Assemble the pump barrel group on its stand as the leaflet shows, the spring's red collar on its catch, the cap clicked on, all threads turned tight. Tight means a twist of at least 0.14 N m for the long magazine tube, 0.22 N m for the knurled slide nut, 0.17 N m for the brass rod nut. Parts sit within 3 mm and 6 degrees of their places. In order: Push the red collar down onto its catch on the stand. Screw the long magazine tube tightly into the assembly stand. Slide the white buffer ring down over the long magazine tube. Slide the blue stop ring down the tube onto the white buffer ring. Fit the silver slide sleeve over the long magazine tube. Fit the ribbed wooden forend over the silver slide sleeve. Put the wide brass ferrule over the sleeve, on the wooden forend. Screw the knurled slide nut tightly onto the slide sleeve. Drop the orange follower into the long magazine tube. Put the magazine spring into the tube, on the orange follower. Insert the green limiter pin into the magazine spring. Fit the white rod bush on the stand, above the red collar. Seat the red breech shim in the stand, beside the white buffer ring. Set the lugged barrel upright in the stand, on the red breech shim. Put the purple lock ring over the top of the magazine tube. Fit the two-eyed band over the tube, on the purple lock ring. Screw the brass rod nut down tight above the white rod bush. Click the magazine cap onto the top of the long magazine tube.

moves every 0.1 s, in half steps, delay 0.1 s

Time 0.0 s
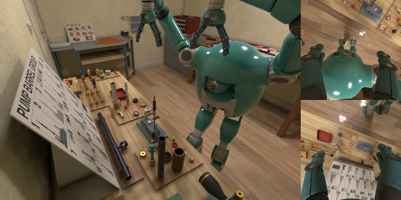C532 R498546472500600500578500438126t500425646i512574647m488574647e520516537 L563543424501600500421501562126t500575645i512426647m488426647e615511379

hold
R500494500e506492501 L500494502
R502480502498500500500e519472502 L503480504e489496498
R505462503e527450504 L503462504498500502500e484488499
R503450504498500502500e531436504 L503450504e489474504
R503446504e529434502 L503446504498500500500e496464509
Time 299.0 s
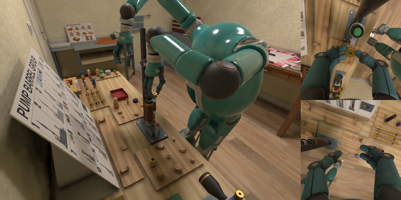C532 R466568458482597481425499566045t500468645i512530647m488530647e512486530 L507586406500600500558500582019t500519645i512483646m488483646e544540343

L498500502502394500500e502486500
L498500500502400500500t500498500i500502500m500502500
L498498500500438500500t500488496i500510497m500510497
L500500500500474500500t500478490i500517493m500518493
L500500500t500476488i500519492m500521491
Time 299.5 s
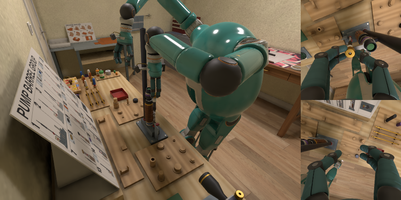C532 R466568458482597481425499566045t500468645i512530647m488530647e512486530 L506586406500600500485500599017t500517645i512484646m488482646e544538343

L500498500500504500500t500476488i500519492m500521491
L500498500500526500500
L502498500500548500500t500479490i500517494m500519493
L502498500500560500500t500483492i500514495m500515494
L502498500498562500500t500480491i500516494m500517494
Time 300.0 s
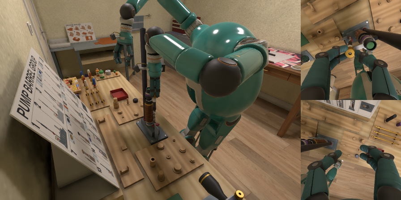C532 R466568458482597481425499566045t500468645i512530647m488530647e512486530 L506586406500600500506500600014t500516644i512485646m488484646e544539343

L502500500498564502500t500477489i500518492m500519492
L502500498500566502500t500476488i500519491m500520491
L502500498500566500500i500519492
L504500497498566500500i500518492
L502498498500566500500m500518492
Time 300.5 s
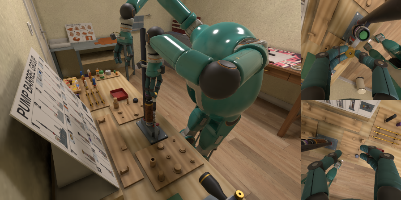C532 R466568458482597481425499566045t500468645i512530647m488530647e512486530 L507586406500600500561500579014t500516644i512485646m488486645e544540342

L500498498500562500500
L496498501500538500500i500522490m500514494
L496498503500514500500
Li500524490m500511495
hold
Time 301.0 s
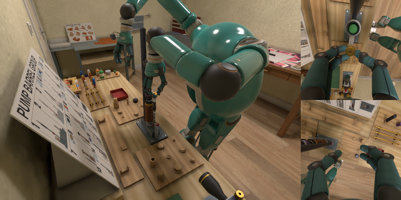C532 R466568457482597481425499566045t500468645i512530647m488530647e512486530 L508586405500600500585500553013t500516644i512483646m488490645e544541342

Lt500481492i500518493m500508496
Lt500493498i500506498m500503499
Lt500501500i500499500m500499500
Lt500502500i500498500m500498500
Lt500503500i500498500m500497500
L497500505i500498500
Li500499500
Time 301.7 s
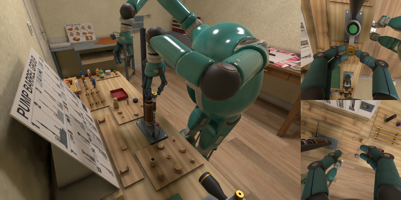C532 R466568458482597481425499566045t500468645i512530647m488530647e512486530 L507586405500600500585500552020t500520645i512480647m488486646e544541342

Lt500500499m500500499
hold
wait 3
R502520510505496497500t500502500i500498500m500498500 L508488488m500502499
R504542520513494493500t500509498i500493499m500493499 L517474474500498500500
R508564529516490488500t500503500i500497500m500497500 L525466462501486504500t500499501m500497501e543470471
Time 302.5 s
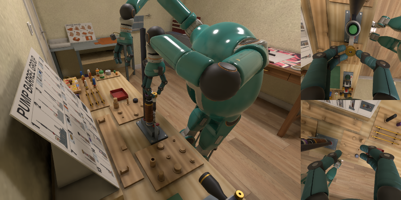C532 R466571459484597484423498564043t500469645i512529647m488529647e510488529 L508584404500600500585500553021t500520644i512480647m488486645e547539340

R509578535519486486500t500511497i500491498m500492498 L529462453499472506500t500500501m500495501
R513586540519486486500t500498501i500501500m500501500 L532462446502456510500t500501501m500494502
R513586542518488488500e474532485 L533466444504444511500
R515586544518488488500i500504501m500504501e472540494 L535472444504438511500m500497501
R515584542516488488500e469550500 L534478450504440511500
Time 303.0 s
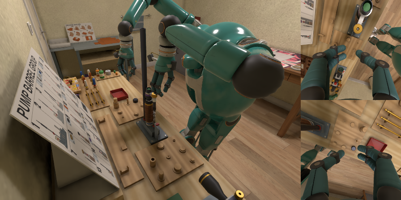C532 R469593470497600500416498555036t500473645i512526646m488526646e502498526 L516575390491600500560505580024t500521645i512480647m488481646e566531330

R514586540514488491500e471550498 L529482455505440513500t500501500
R514586538513488493500e475544489 L526486460507440513500
R514590536512488491500e472554494 L528488459508440511500
R513586532513488493500e473562496 L528484459509444512500
R512592528513488493500e474564485 L524488466506454511500
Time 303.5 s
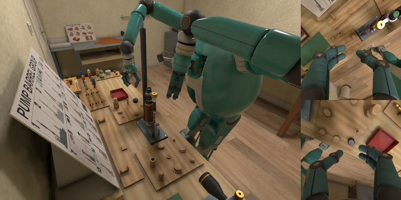C532 R474617481506599513410499544038t500472645i512527646m488527646e495513525 L524570378480598498506504600025t500522645i512480647m488480646e589524326

R508586521513488493500 L517492476506468507500
R507574513511490496500 L509496486503484504500
R504550507507492496500 L503498493500494500500
R501526504
R500510502 L498500500500500500500
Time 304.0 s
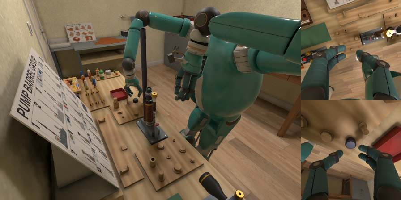C532 R476636485509597524407500536038t500472645i512527646m488527646e491524519 L528568373476597495485501599025t500522645i512480647m488480646e596521326

hold
hold
R499512496
R499524494
R501526496
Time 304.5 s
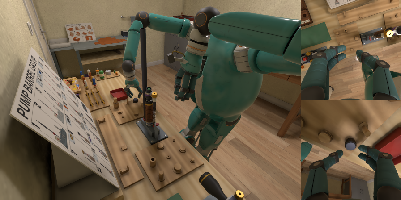C532 R476638485509597523407500536038t500472645i512527646m488527646e490527518 L527568374476597496485501599025t500522645i512480647m488480646e596521326

R499522496
R500522498e496524503
R500520500e496526509
Re497514507
hold
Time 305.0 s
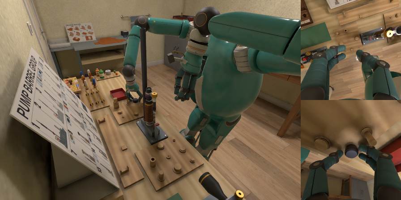C532 R476644484509597523407500536038t500472645i512527646m488527646e489532518 L527568374476597496485501599025t500522645i512480647m488480646e596521326

hold
Rt500504500i500496500m500496500
Rt500505500i500495500
Rt500505500m500495500
Rt500505500i500495500m500496500
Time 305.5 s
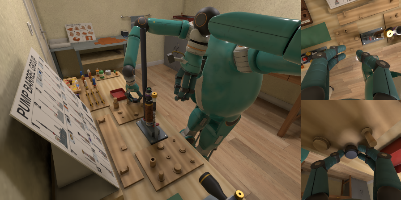C532 R476644484509597523407500536029t500476645i512523646m488523646e489532518 L527568374476597496485501599025t500522645i512480647m488480646e596521326

Rt500501500i500499500m500501500
Rt500506498i500496499m500496499
Rt500512495i500492497m500491497
Rt500513495i500490497m500490497
hold
R500500500t500512496i500489497m500490497
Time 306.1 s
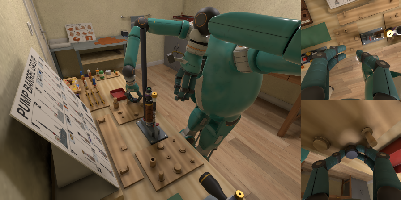C532 R476644484509597523407500536025t500479644i512521646m488522646e489532518 L527568374476597496485501599025t500522645i512480647m488480646e596521326

Rm500489497
Ri500490497
hold
R500498500
R500488500
R502474498500498500500
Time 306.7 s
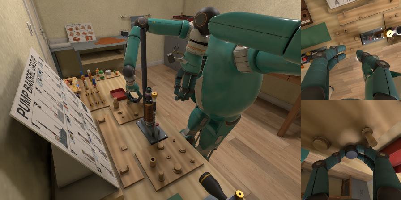C532 R476644484509597523407500536025t500479645i512520646m488522646e490531519 L527568374476597496485501599025t500522645i512480647m488480646e596521326

R509458486498490500500t500514495i500490497
R517444472494482501500
R524432458491474504500t500515495i500489497m500489497
R530424449489466504500i500489496
R534422446489460504500t500514495
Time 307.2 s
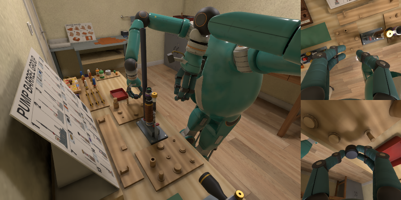C532 R480629477503598519402499520025t500479645i512521646m488522646e492519520 L527568374476597496485501599025t500522645i512480647m488480646e596521326

R536422446489458504500e519444494
R537426443489454504500e520446490
R541428440491450506500
R549434441494446509500
R555436441496444509500
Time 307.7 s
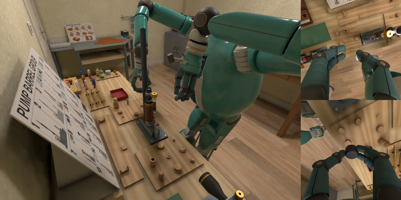C532 R490609461492599508403494477025t500479645i512520646m488522646e498505517 L527568374476597496485501599025t500522645i512480647m488480646e596521326

R557440441498446509500
R559442439502450508500
R559444439504456507500e532460446
R556442435506460507500e533462444
R547440431509466506500e530474441
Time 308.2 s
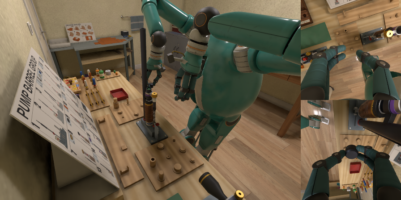C532 R505593444481598502425487435025t500479645i512520646m488522646e505495505 L527568374476597496485501599025t500522645i512480647m488480646e596521326

R536440427511470504500e528484439
R512442422513472501500e524494440
R488452421514476499500e519510433
R461464429516484497500e513522434
R445478440514488497500
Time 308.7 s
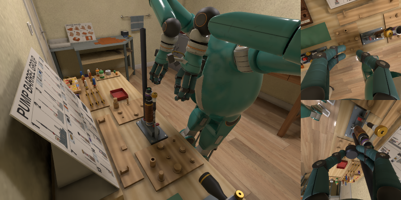C532 R509578424478597509445495417025t500479645i512520646m488522646e511495487 L527568374476597496485501599025t500522645i512480647m488480646e596521326

R454500465508494498500
R475516487
R489518498500498502500
R496512501
R500508500
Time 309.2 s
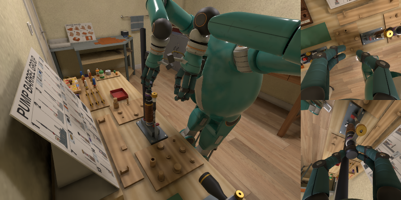C532 R501579418479597513449501414025t500479645i512520646m488522646e511500482 L527568374476597496485501599025t500522645i512480647m488480646e596521326

R500506500
R500504500
hold
R500502500
hold
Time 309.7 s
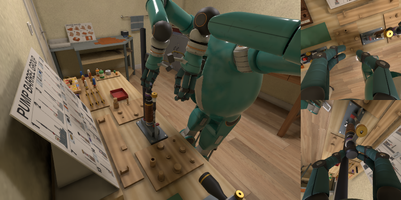C532 R501581418478597513449500414025t500479645i512520646m488522646e510501481 L527568374476597496485501599025t500522645i512480647m488480646e596521326

hold
Rm500488496
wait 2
R500504502t500521492i500483494m500482494
R501508504t500524489i500480492m500480492
R500512502t500525489i500479492m500479492
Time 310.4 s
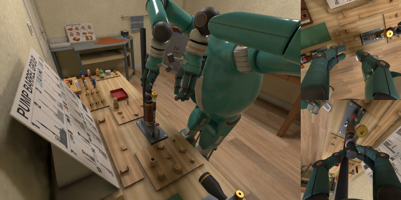C532 R501582418478597513449500414024t500480645i512520646m488522646e510501482 L527568374476597496485501599025t500522645i512480647m488480646e596521326

R500514500m500478492
R500516500
R500516500
R500522500
R500528500
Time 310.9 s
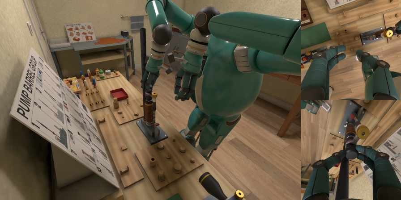C532 R501584418478597513449499414023t500480645i512519646m488521646e510502481 L528568374476597496485501599025t500522645i512480647m488480646e596521326

R500528500t500526488i500481493m500480493
R500524502
R500512502
R500502500
R500500500
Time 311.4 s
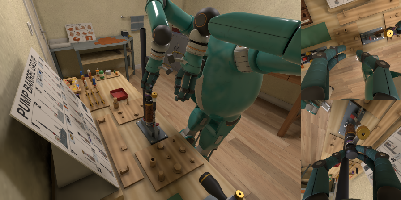C532 R501584418478597513449500414023t500480644i512519645m488521646e509502481 L527569374476597496485501599025t500522645i512480647m488480646e596521326

hold
hold
hold
R500500500t500523490i500482494m500481494 L500500500
R500496500t500517494i500487496m500486496
R500494500t500512496i500491497m500490497
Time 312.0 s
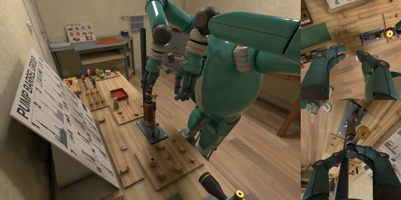C532 R501584418478597513449500414024t500480644i512520646m488521646e509502481 L527568374476597496485501599025t500522645i512480647m488480646e596521326

R500494500t500509497i500493498m500492498
Rt500508498i500494499m500494499
Rt500506498i500495499m500495499
Rt500505499i500496499m500496499
R500496500i500496499
Rt500503499i500497499m500497499
Rt500501500i500499500m500499500
Rt500499500i500501500m500501500
Rt500498500i500502500m500502500
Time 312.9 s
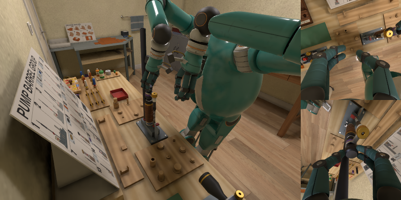C532 R501583418478597513449500414028t500478646i512521647m488523647e510502481 L527568374476597496485501599025t500522645i512480647m488480646e596521326

Rt500497500i500503500m500503500
Rt500496500i500504500m500504500
Rm500503500
hold
hold
